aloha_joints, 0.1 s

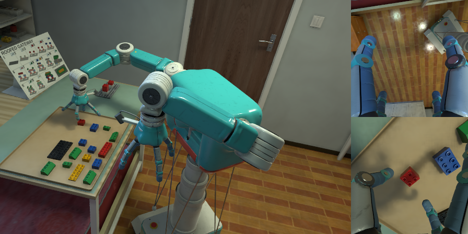R joints 66 79 -73 89 93 -76 -34, 478 -457 830, 0 0 -100, 52 86 0, 71, tips 0 -42 123, 96 0 108, 0 42 123, -94 0 111. L joints 122 72 -86 84 -60 108 -49, 451 315 1180, 0 0 -100, 1 -100 0, 126, tips 0 73 123, 73 0 123, 0 -73 123, -73 0 123. Torso joints 378. Base. Camera 709 817 1702, -45 -70 -55, -88 46 14
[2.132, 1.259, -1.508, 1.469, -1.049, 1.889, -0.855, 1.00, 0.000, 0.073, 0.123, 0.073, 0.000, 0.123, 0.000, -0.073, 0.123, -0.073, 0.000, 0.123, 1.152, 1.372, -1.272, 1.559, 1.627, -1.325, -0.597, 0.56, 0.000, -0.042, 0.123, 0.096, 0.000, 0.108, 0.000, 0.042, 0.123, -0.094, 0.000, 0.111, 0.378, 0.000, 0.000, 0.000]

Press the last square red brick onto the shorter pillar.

[2.132, 1.260, -1.508, 1.471, -1.048, 1.889, -0.854, 1.00, 0.000, 0.073, 0.123, 0.073, 0.000, 0.123, 0.000, -0.073, 0.123, -0.073, 0.000, 0.123, 1.101, 1.334, -1.285, 1.534, 1.592, -1.267, -0.577, 0.38, 0.000, -0.030, 0.123, 0.096, 0.000, 0.108, 0.000, 0.030, 0.123, -0.097, 0.000, 0.108, 0.377, 0.000, 0.000, 0.000]
